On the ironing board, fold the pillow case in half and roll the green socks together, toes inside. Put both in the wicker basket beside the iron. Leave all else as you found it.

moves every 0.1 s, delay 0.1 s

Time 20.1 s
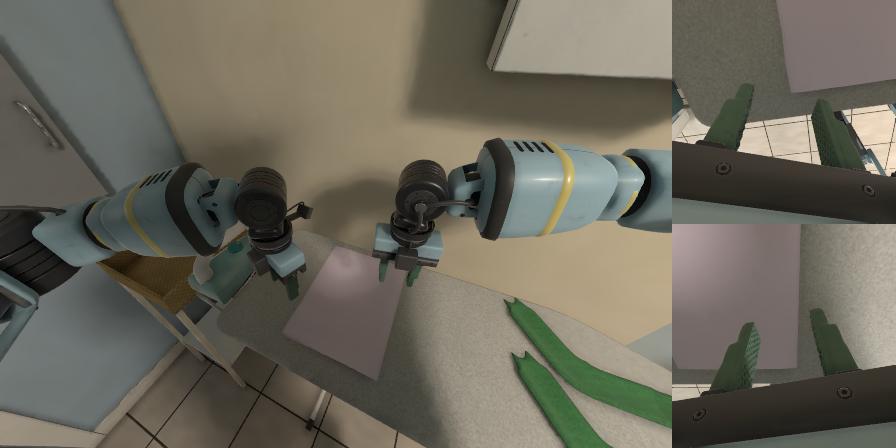C540 R532598315500600501599500485045e605527290 L474598317500600500567500426052e401551298 E502540

R512499439499487500500e522495484 L511496494500506500500
R512500440499487500500e517497486
R508501458499490499500
R503500482
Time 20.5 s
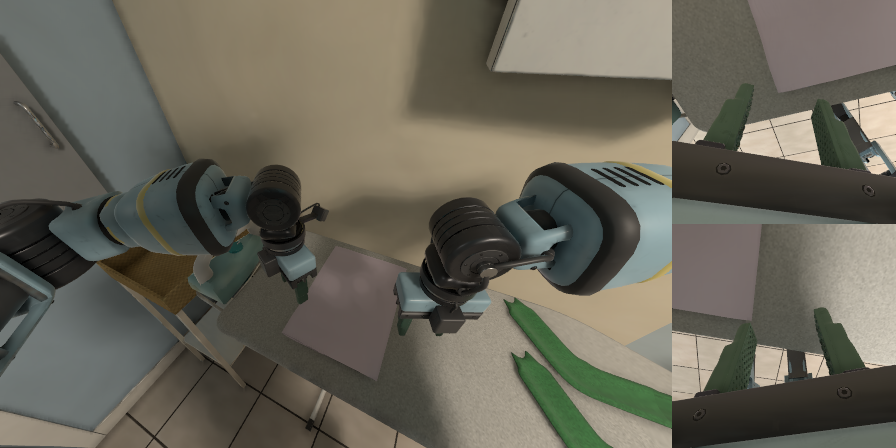C540 R537597290500600501600500504051e612526284 L478597315500600500561500421052e403551299 E502540

R500500497499499500500
R500501500
hold
B500498499
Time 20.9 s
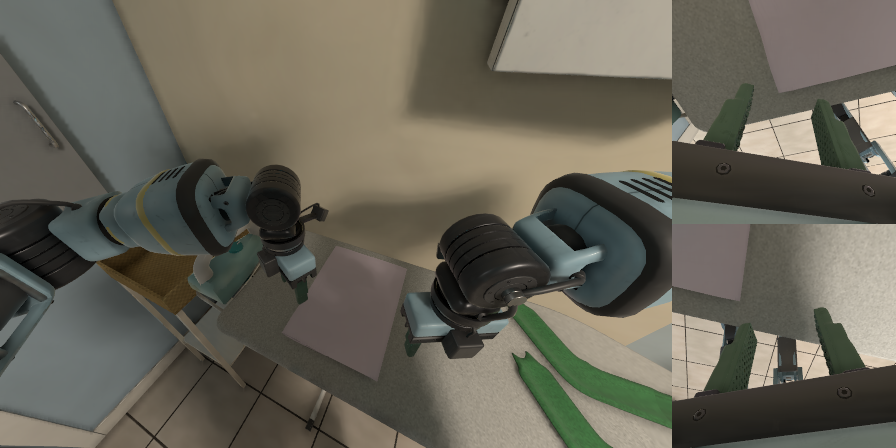C540 R537597288500600500600500506051e612526284 L478597315500600500561500421052e404551299 E502540

B500495496
B499491491
B499487487
B499483483
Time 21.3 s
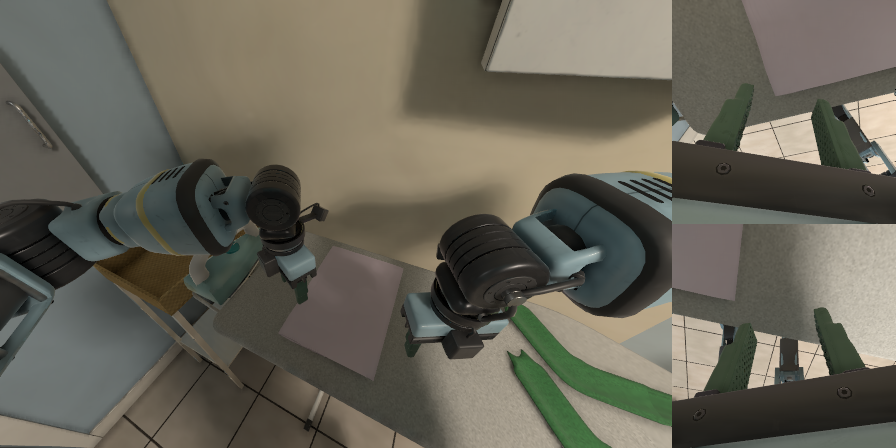C540 R537597288500600500600500506051e613526284 L478597315500600500561500421052e404551299 E502540

B498479480
B498475477
B498472474
B497470471
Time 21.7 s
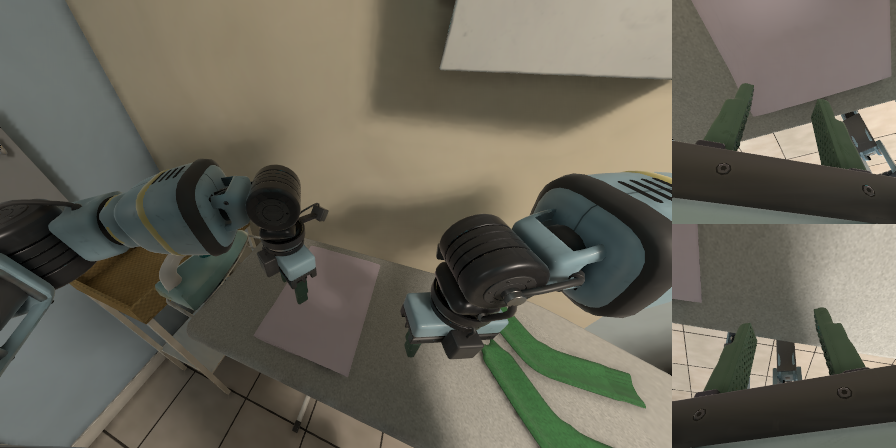C540 R537597288500600500600500506051e615526283 L478597315500600500561500421052e406551300 E502540

B496468468
B496466467
B497464466
B497463465
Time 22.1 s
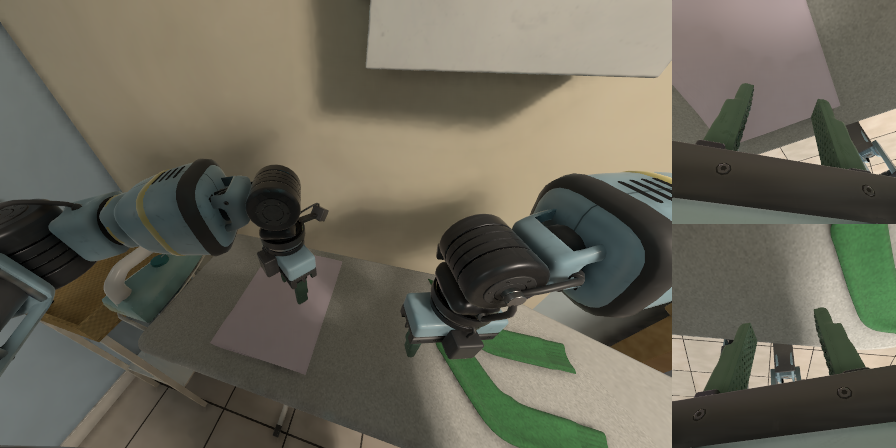C540 R537597288500600500600500506051e616526283 L478597315500600500561500421052e407551300 E502540

B496463464
B496463464
B497463464
B497464465
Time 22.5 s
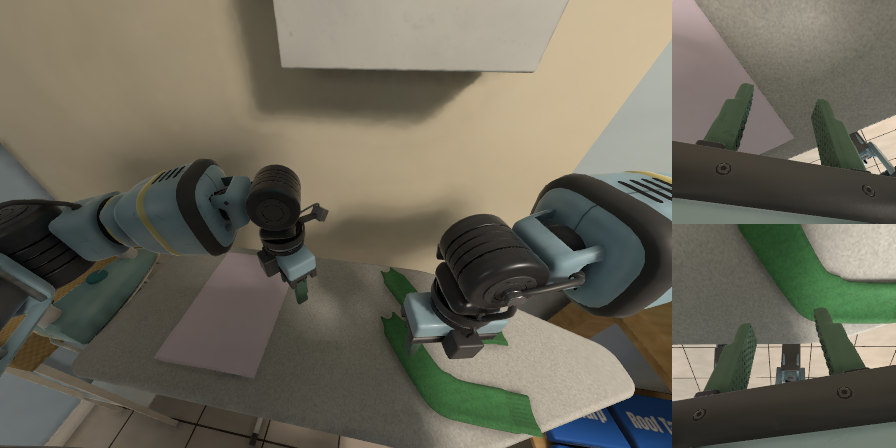C540 R537597288500600500600500506051e615526283 L478597315500600500561500421052e407551300 E502540

B497466467
B497468469
B497470471
B497472474
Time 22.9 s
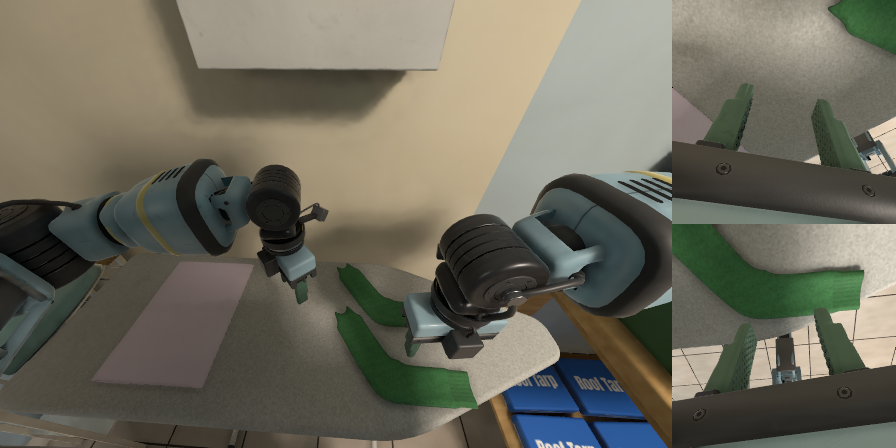C540 R537597288500600500600500506051e615526283 L478597315500600500562500421052e406551300 E502540

B498476477
B498479480
B499483484
B499487488
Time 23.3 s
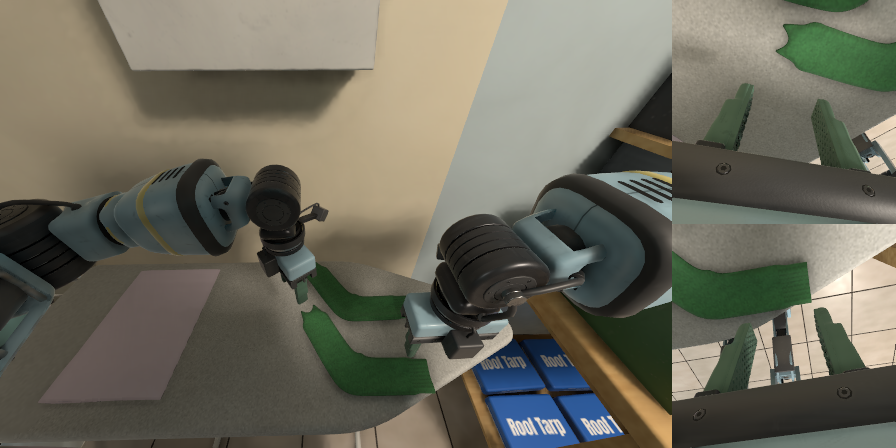C540 R537597288500600500600500506051e613526284 L478597315500600500562500421052e405551299 E502540

B499491491
L499500500
hold
hold
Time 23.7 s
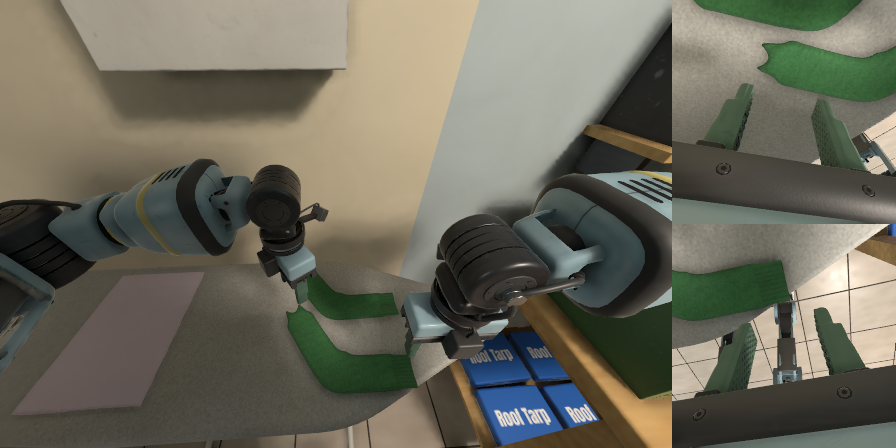C540 R537597288500600500600500506051e612526284 L478597315500600500562500421052e403551299 E502540

hold
hold
hold
R499520502500500500496 L498520502
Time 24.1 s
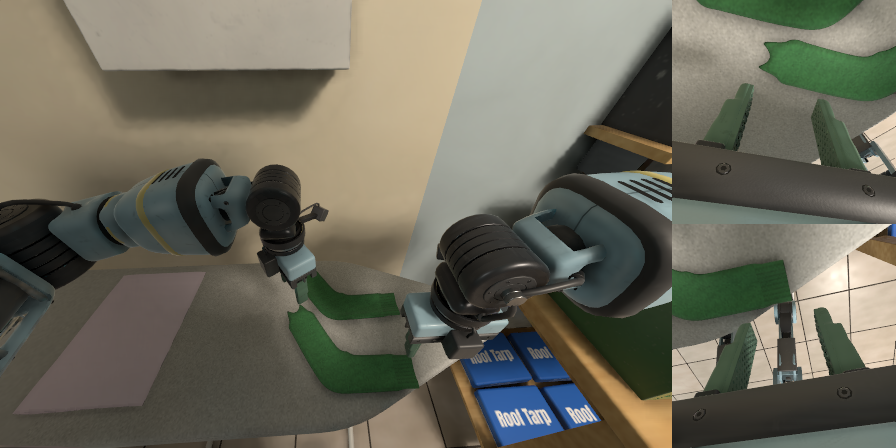C540 R537597288500600500600500506051e612526284 L478597315500600500562500421052e403551299 E502540

R497540504500501500493 L496540505500501500500
R496546504 L496547506
R497541503e492522510 L497542505
R499537501e494519507 L498537502
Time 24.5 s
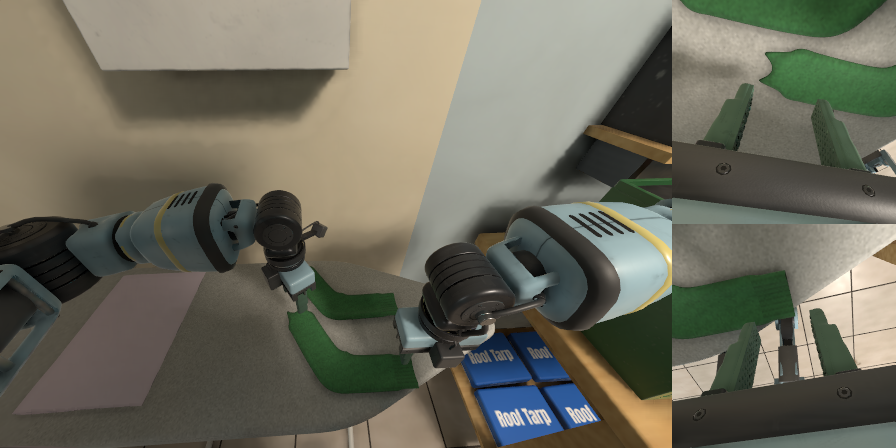C540 R536613289500600500600500505044e609536289 L477613317500600500561500421052e403560297 E502540

R499532501e494518506 L499532501
R499525501 L500525501
R499520500500500500489 L500521500500500500486
R497510500 L502509498
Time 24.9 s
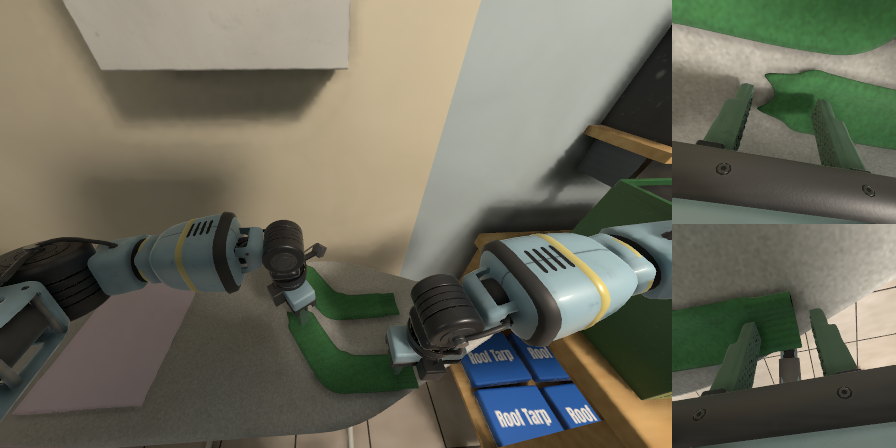C540 R536626290500600500600500505044e607543291 L476626318500600500561500421052e403566296 E502540

R495504499500500500483 L503504495500500500474
R496503499 L503504495
R496503500499500499490 L502504496500500501490
R494503500 L504504494500500501490
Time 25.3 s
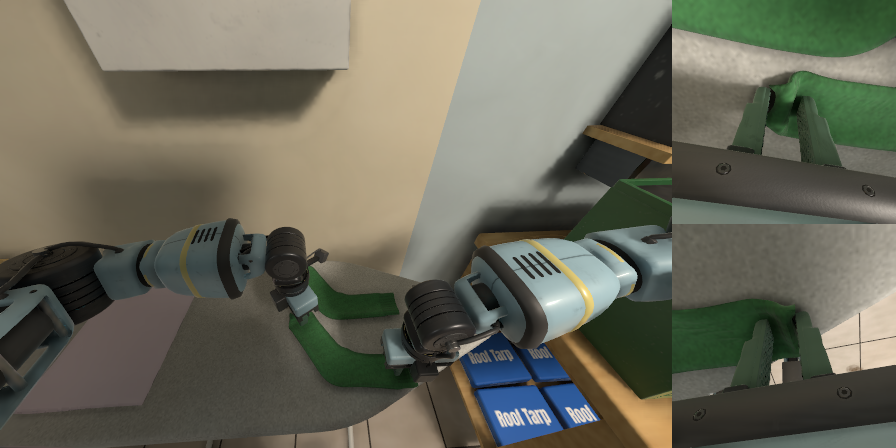C540 R533627290499600500600501505012e605544293 L478627316501600500560499420017e404567297 E502540

R495503500500500499494 L503504495500500501492
R493503500500500500494 L504504494500500500493
R494503500 L504503495e503499501
R496501500 L503501495500500500495
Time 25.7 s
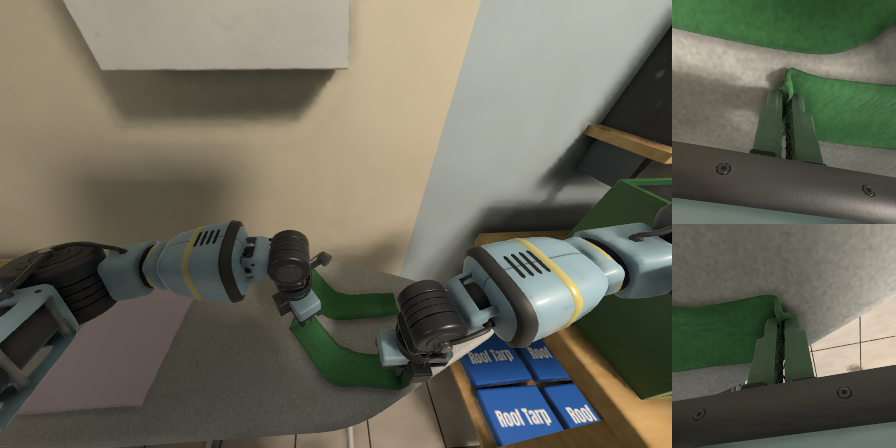C540 R531627290500600500600500505004e602544294 L479627314500600500561500421005e405566297 E502540

R498498499 L502499497
R499498499 L500498499
hold
hold
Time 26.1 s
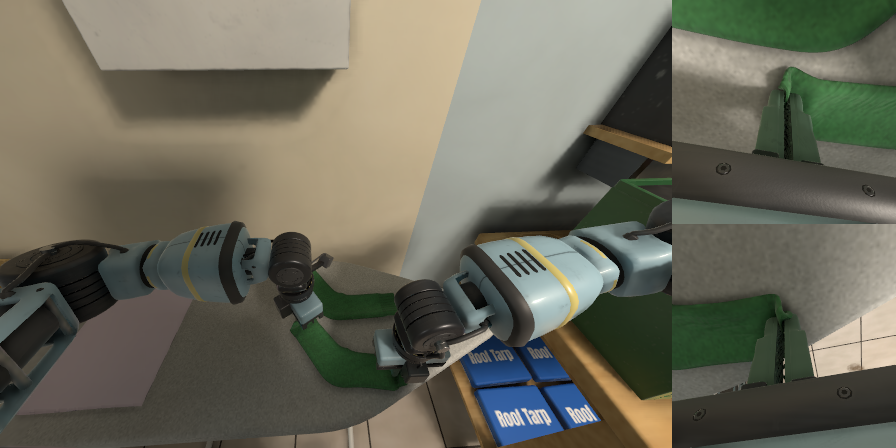C540 R530627290500600500600500505004e602544294 L480626313500600500561500420003e405566297 E502540

hold
R500483511 L499484509
R499467522 L499468520
R498466529 L499466527500499500500
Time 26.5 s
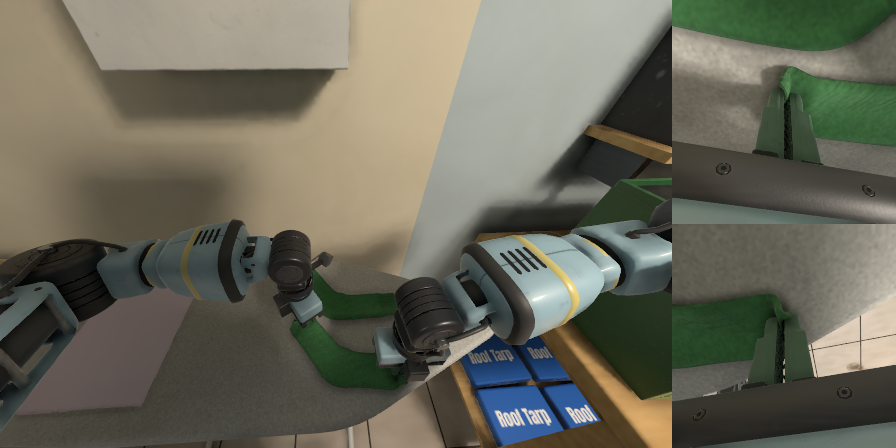C540 R530621293500600500600500505004e603539293 L480621316500600501561500421003e405562298 E502540

R498475532500499500500 L498475530
R498485537500498500500e496489501 L497485535500499501500
R498494539 L497494538500498501500
R498504537500499500500 L498504536
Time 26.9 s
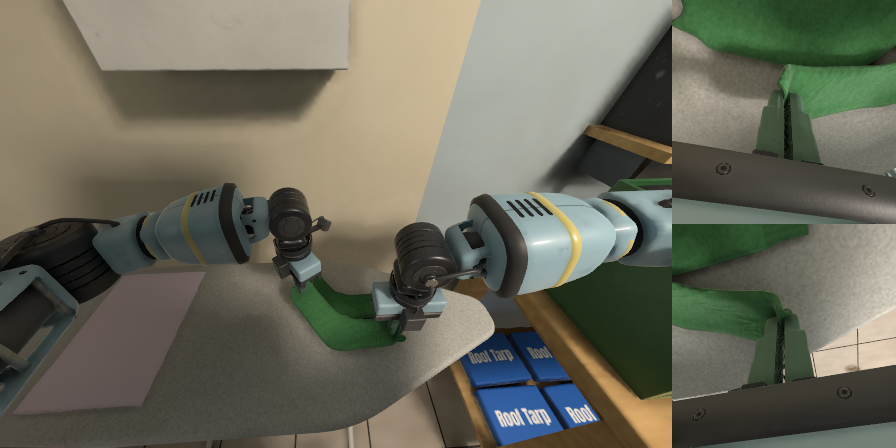C540 R529612308500600500600500507004e601535294 L478612330500600500562500421003e409558300 E502540

R498513533500499500500 L498512532
R499518528 L498518526501499500500e510504503
R499521523 L498521521
R499523516 L499523515
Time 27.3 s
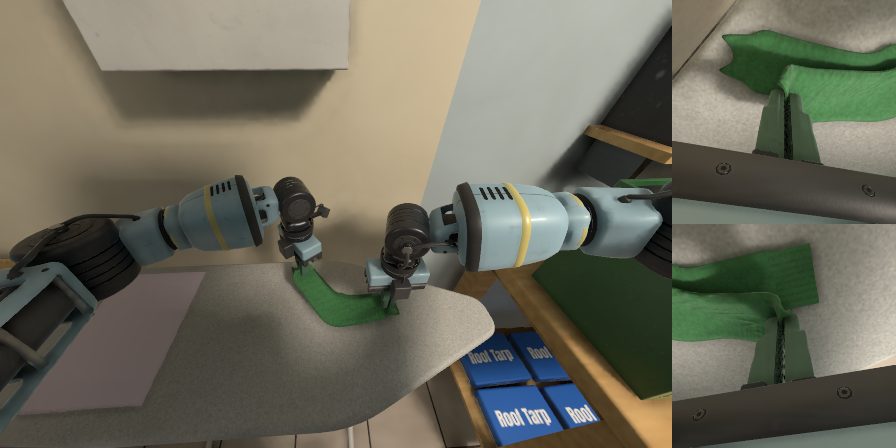C540 R529618321500600499600500508004e597541296 L477617343500600500563500423003e414560301 E502540

R500522511 L499522510
R500514506501499500500 L500514505
hold
L500500500
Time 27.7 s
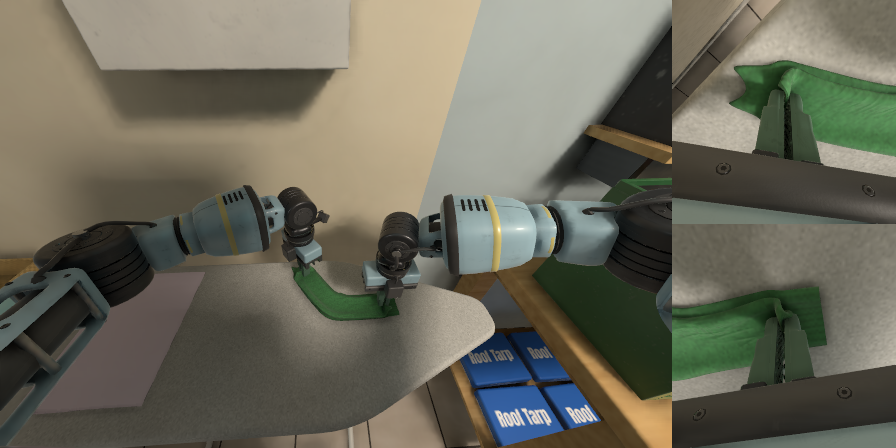C540 R528625326500600500600500509004e595544297 L477625347500600500563501423003e416563301 E502540

hold
hold
hold
hold
R506500500500500500524 L497500503500500500515
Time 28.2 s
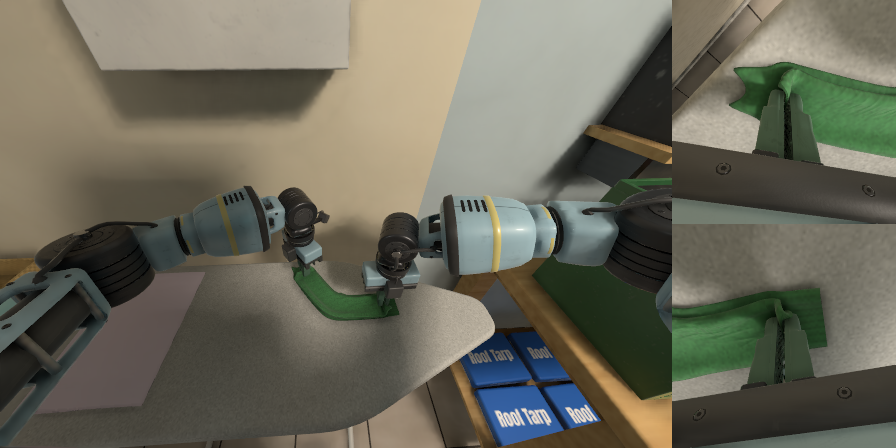C540 R528625326500600500600500509004e595544297 L477625347500600500563501423003e416563301 E502540

R512500501 L494500507500500500532
R515499501 L494500508
R515496502 L494500508500500500533
R516493502 L494500508
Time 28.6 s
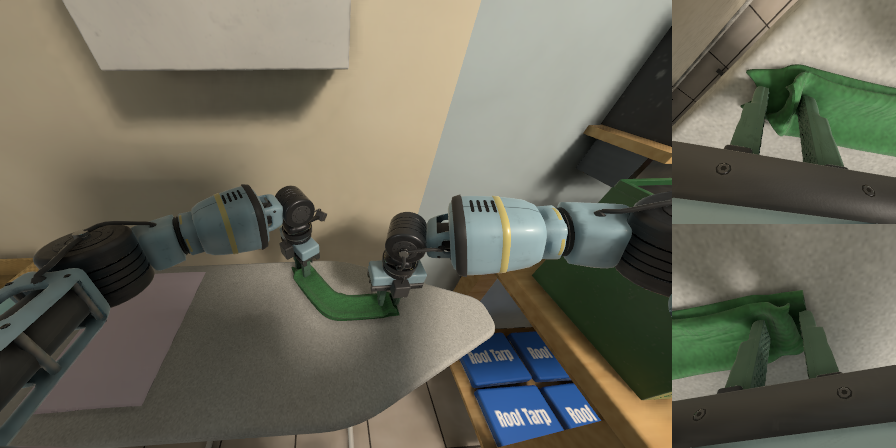C540 R533624326500600500600500509028e600544295 L475625350500600500563500423041e416563301 E502540

R516490501500500500508e512491493 L494501507499500499500
R516485501 L497505504496500496500
R516480501500500500508 L499508501493500494485
R517477501 L502507497494500495500
